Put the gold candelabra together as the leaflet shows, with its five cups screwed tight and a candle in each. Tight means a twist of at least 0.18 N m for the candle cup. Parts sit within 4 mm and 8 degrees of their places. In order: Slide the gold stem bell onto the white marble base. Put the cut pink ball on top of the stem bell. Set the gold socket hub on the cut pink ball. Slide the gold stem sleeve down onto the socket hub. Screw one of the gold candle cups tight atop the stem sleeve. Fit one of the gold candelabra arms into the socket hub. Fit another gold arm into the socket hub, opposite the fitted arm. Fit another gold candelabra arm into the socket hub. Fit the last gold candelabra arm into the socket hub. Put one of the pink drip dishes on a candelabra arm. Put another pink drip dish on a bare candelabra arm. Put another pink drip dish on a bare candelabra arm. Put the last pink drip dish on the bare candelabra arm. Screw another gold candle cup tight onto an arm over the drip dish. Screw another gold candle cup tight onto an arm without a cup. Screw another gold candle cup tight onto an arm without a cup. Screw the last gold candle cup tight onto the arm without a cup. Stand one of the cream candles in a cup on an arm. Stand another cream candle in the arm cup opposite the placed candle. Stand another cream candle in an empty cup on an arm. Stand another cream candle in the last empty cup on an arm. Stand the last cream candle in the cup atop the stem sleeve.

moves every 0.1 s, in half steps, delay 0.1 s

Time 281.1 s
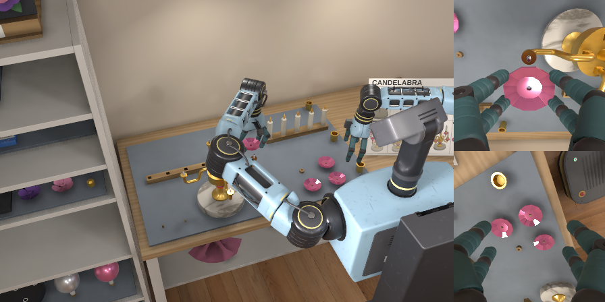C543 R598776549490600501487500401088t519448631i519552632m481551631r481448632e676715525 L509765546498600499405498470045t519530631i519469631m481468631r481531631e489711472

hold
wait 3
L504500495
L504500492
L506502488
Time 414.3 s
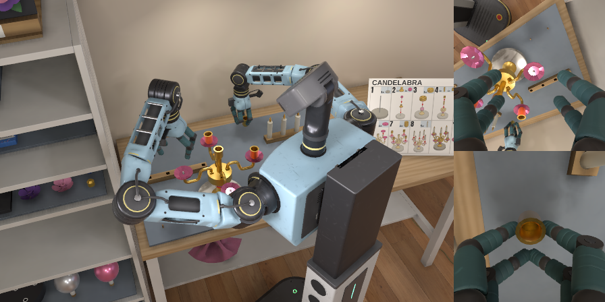C543 R501797616500600500539500408022t518482630i519520631m481505625r481495625e570729584 L452731503503599510403500524065t518540631i519459631m481460631r481540631e436705428

R441398389499450498500
R438400386499450498500e457452483
R440400385499450498500e450452478
R439402383499448498500e443454471
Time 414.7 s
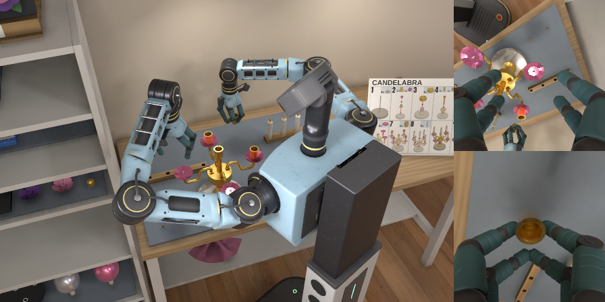C543 R490779597500600500565500424022t518482630i519520631m481505625r481495625e567721583 L452731503503599510403500524065t518540631i519459631m481460631r481540631e436705428

R439402383499448498500e438460464
R439404383499448498500e429460456
R440404385499450498500e427458447
R442408388499452498500e426458438
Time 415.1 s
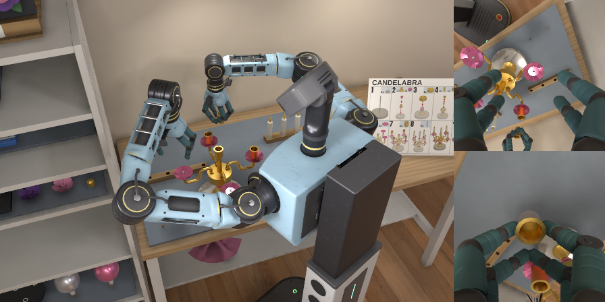C543 R479762576502600501585499448022t518482630i519520631m481505625r481495625e557713577 L452731503503599510403500524065t518540631i519459631m481460631r481540631e436705428

R444412394499454498500
R453424408500460500500
R464444429500470500500
R479464456500480500500
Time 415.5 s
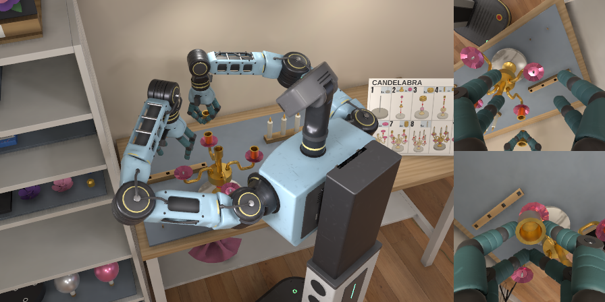C543 R469746558502600501596498473022t518482630i519520631m481505625r481495625e544706566 L451731503503599510403500524065t518540631i519459631m481460631r481540631e436705428

hold
Rt500523489i500462476
hold
hold
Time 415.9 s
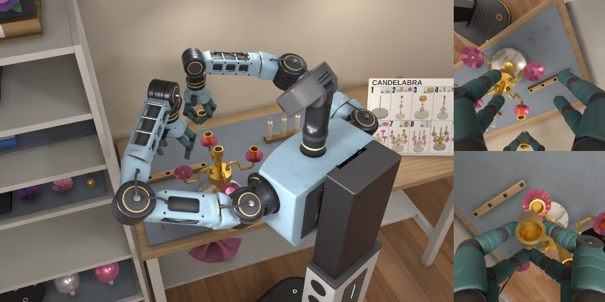C543 R467743554503600501598498479022t518482630i519520631m481505625r481495625e540704561 L452731503503599510403500524065t518540631i519459631m481460631r481540631e436705428

hold
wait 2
R506498501
hold
hold
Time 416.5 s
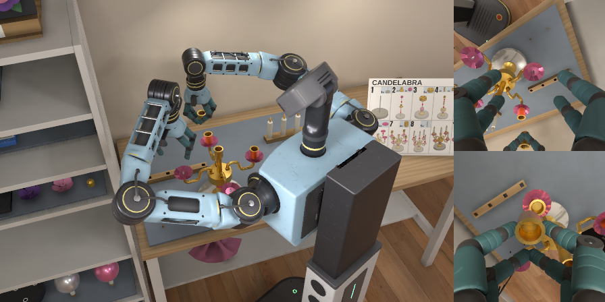C543 R467744554503600501598498479022t518481630i519520631m481505625r481495625e540704561 L451731503503599510403500524065t518540631i519459631m481460631r481540631e436705428

hold
hold
B496507500
B490519500
B483532500
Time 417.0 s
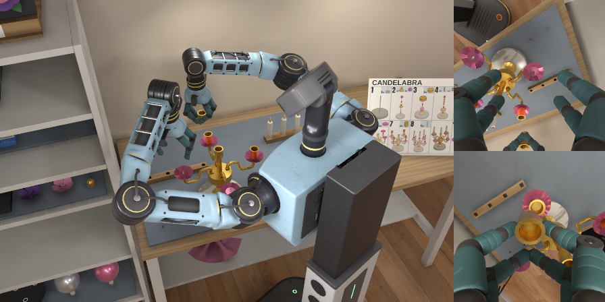C543 R467744554502600501598498479022t518481630i519520631m481505625r481495625e540704560 L451731502503599510403500524065t518540631i519459631m481460631r481540631e436705427

B477542500
B473549499
B472553499
B473552500
